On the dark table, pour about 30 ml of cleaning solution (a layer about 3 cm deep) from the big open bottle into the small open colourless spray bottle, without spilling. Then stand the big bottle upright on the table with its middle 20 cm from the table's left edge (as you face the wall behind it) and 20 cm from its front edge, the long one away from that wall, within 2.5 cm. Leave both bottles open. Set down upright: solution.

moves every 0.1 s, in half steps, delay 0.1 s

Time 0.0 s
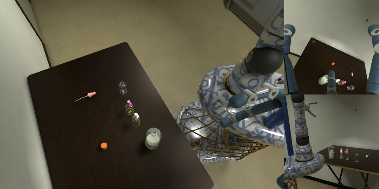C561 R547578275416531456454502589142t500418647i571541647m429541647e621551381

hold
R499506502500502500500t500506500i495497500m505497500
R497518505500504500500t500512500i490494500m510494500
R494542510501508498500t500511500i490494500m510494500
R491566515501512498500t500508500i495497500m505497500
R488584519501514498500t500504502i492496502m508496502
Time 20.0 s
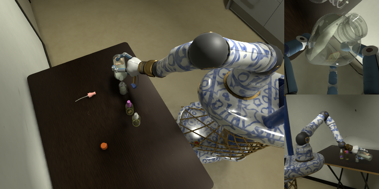C561 R474689396420545540453412505055t500449646i519517644m476518644e545592334

hold
hold
hold
hold
hold
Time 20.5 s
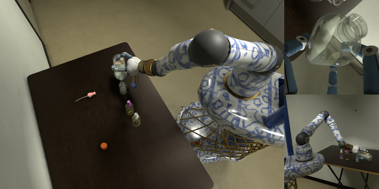C561 R473689396420546539453412507055t500449646i519517644m476518644e546591335

hold
R502500501
hold
R500496500
R501488498496502500500
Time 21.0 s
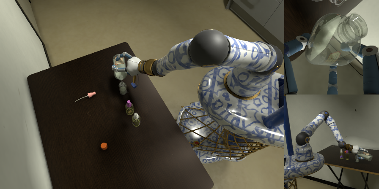C561 R474689396420546539453412507055t500449646i519517644m476518644e545591335

R504476493490504501500
R512460481483506504500
R522446464476510504500
R531436446471514505500
R541434434468514506500
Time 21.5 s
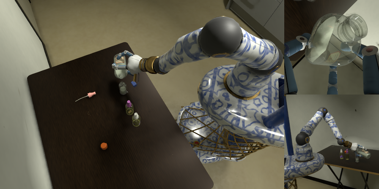C561 R476682392421549537455413519055t500449646i519517644m476518644e552581337

R547440423468514506500
R550450418471516505500e587444481
R553462415471516505500e583456476
R555472412471514505500
R557480411474512505500
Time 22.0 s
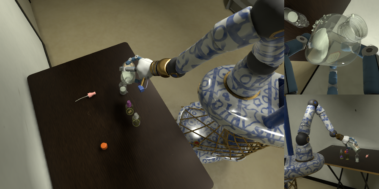C561 R488668372423555533464420548055t500449646i519517644m476518644e574564334

R557490408474512505500
R557498408474510505500
R555506407476510504500
R552512408476508504500
R550520404476506504500
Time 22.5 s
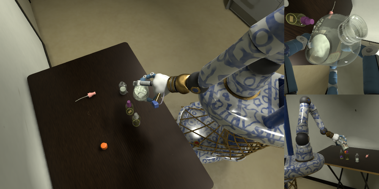C561 R503666348424558528474433569055t500449646i519517644m476518644e589558332

R548526407475506503500
R543532407475504503500
R536536407475502503500
R532540407472502504500
R523544406470500503500e498530450
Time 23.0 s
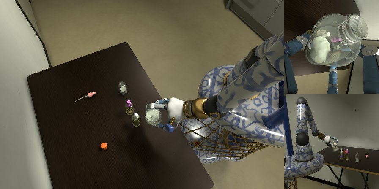C561 R515673324423561518479449584055t500449646i519517644m476518644e593560323

R515546408468498502500
R505548409466498502500
R496548415464496501500
R487544426465494500500
R482538442469494497500
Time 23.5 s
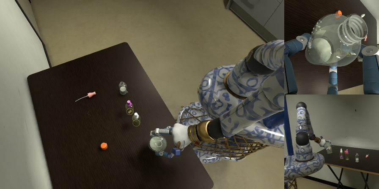C561 R518686299421561500480475595055t500449646i519517644m476518644e590570311

R480530457475496499500
R482524472480496497500
R488518485488496497500
R493510493493496500500
R498506499497498501500
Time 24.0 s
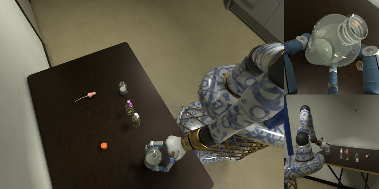C561 R514694288423561485477495597054t500450646i519518644m476519644e580577308

R499500502498500499500
R499498502
hold
hold
hold
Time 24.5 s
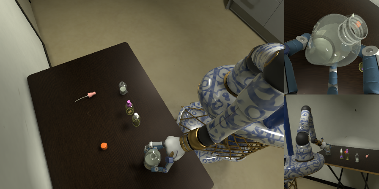C561 R513695287423561483476497597054t500450646i519518644m476519644e579577308

R502502501
R500506500
R500510500
R500512500
R502510501
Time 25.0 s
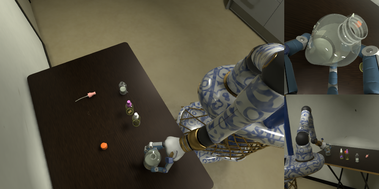C561 R513696287423561483476496597054t500450646i519518644m476519644e578578307

R500506500
hold
hold
hold
Rt500512499i493493497m507493498
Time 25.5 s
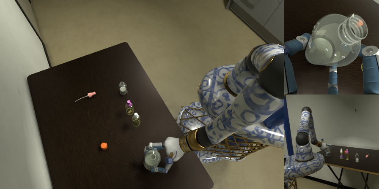C561 R513698287423561483476496597054t500450646i519518644m476519644e577580307

Rt500499500i499500500m501500500
Ri501500500m499500500
Rt500499500i502500500m499501500
R502500501t500499500i502500500m498501500
Rt500499500i503500500m498501500
